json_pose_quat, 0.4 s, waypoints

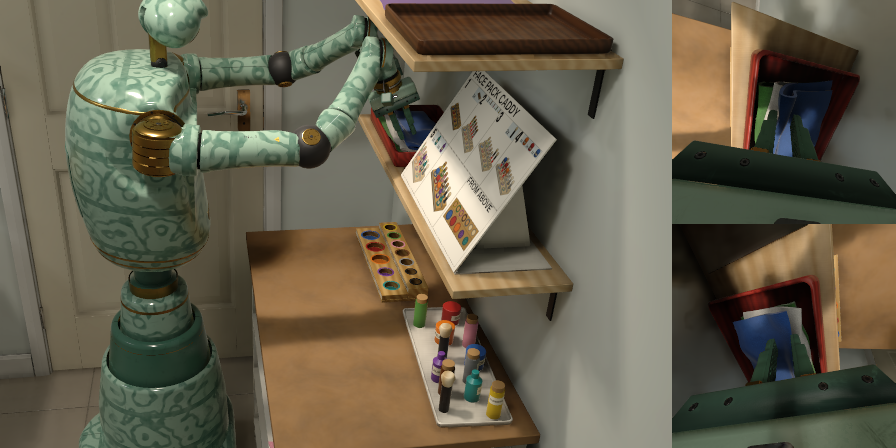R 629 -65 1204, 41 1 -91, -91 2 -41, 20. L 628 106 1208, 40 1 -92, 92 -2 40, 20. Base. Camera 154 -1751 1896, 16 86 -48, 99 -16 4
{"right": {"position": [0.629, -0.065, 1.204], "rotation": [0.153, -0.684, 0.698, -0.146], "gripper": 0.020}, "left": {"position": [0.628, 0.106, 1.208], "rotation": [0.141, 0.700, 0.684, 0.150], "gripper": 0.020}, "base": [0.000, 0.000, 0.000]}

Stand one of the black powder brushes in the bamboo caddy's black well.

{"right": {"position": [0.621, -0.065, 1.212], "rotation": [0.156, -0.684, 0.697, -0.149]}, "left": {"position": [0.621, 0.106, 1.217], "rotation": [0.147, 0.698, 0.684, 0.154]}}
